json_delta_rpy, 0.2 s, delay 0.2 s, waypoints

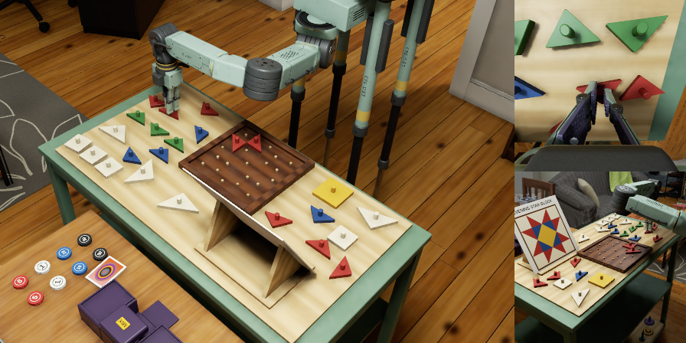R 590 -271 864, 0 0 -100, -3 -100 0, 10. Base. Camera 1541 945 2038, -54 -48 -69, -68 73 3

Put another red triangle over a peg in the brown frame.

{"arm": {"position": {"x": 4.9, "y": 16.3, "z": 55.2}, "grip": 0.05}, "base": {"forward": -0.8, "left": -0.2, "turn_left": 0.0}}
